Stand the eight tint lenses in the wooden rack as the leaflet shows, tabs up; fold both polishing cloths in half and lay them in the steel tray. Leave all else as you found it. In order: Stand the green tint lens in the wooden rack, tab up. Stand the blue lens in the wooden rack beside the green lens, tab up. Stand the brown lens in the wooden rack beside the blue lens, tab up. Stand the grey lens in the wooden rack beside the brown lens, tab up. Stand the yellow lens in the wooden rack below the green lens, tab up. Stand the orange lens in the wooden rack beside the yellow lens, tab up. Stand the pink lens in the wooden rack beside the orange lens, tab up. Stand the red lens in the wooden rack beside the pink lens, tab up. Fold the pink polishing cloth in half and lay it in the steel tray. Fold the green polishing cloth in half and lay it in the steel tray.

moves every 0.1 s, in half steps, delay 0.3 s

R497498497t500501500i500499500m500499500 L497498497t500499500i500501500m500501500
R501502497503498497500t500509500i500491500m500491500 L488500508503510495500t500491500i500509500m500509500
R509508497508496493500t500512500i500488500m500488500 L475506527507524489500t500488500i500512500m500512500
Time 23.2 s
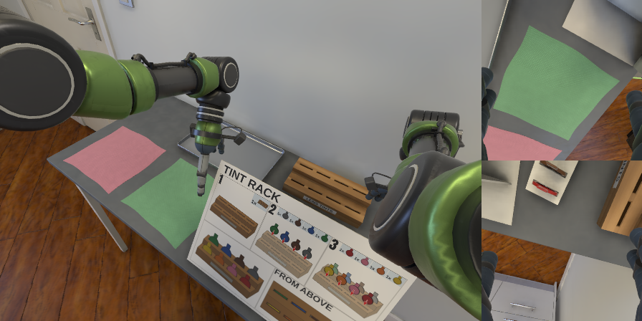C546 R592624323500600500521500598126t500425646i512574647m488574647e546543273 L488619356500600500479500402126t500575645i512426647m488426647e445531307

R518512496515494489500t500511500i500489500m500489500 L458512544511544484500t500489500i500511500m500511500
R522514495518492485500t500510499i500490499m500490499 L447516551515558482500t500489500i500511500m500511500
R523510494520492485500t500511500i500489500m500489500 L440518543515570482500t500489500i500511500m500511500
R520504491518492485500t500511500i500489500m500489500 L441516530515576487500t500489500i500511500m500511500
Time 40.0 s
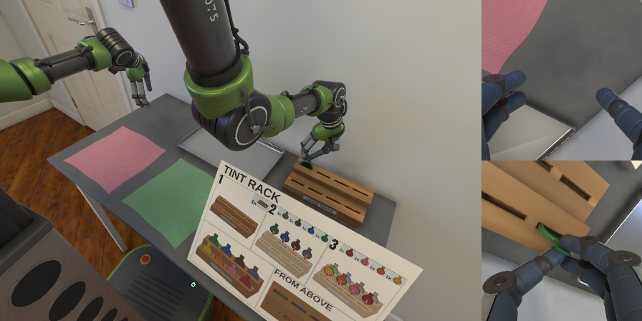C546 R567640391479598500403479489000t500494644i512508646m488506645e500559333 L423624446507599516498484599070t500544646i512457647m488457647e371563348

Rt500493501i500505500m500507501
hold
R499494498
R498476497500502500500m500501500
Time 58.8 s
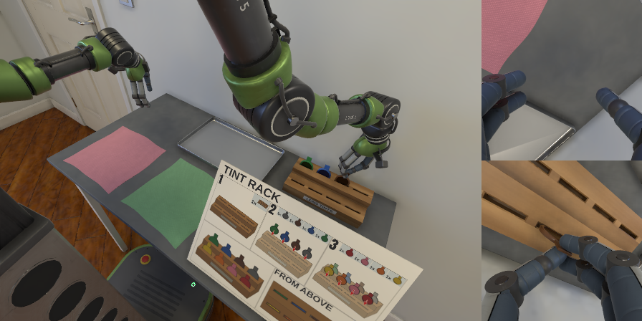C546 R593639374478598498403478489000t500496645i512506646m488503645e516553334 L423624446507599516498484599070t500544646i512457647m488457647e371563348

hold
Rt500504498i500495498m500497499
Rt500501500i500499500m500499500
Rt500498500i500502500m500502500
Rt500497500i500503500m500503500
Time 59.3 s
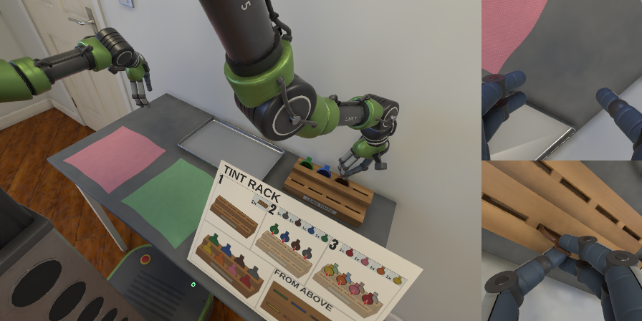C546 R593640374478598498403478489000t500495645i512506647m488503646e517553334 L423624446507599516498484599070t500544646i512457647m488457647e371563348

Rt500496500i500504500m500504500
Rt500491500i500508500m500508500
Rt500489500i500509499m500510500
Rt500492500i500506499
Ri500503500m500506501
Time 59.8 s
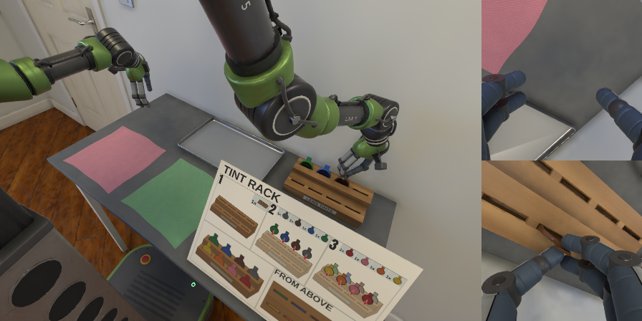C546 R593640374478598498403478489000t500492645i512510647m488506646e517553334 L423624446507599516498484599070t500544646i512457647m488457647e371563348

hold
R497486499499502498500
R495464499499504498500
R491448496502518499500i500499500
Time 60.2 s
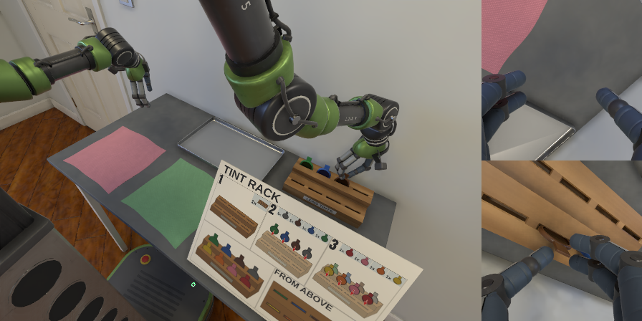C546 R593640374478598498403478489016t500483645i512517646m488515646e517553334 L423624446507599516498484599070t500544646i512457647m488457647e371563348

R482446490500540500500
R471454482500558500500
R453468474500570500500
R439478466500574500500
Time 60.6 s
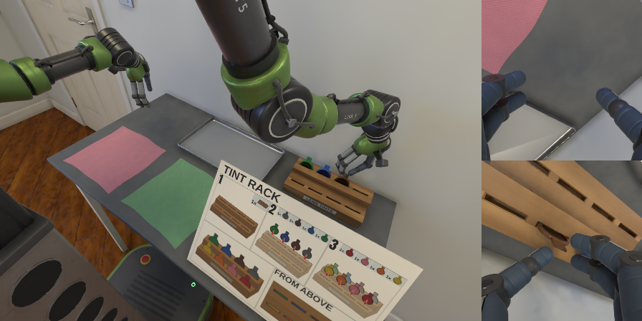C546 R593635374479598499402479495016t500483645i512517647m488516647e513555332 L423624446507599516498484599070t500544646i512457647m488457647e371563348

R425488458500576500500
R418492455500576500500
R415496455500576500500
R415496455500576500500
